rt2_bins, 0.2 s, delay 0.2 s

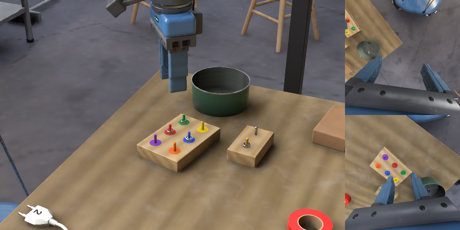R 475 -356 113, 0 0 -100, 0 100 0, 40. L 524 -95 266, 0 0 -100, 0 100 0, 94. Camera 231 -1177 554, 24 82 -51, 96 -29 -1

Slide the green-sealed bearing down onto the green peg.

0 126 127 136 128 128 128 94 128 128 128 128 128 128 0
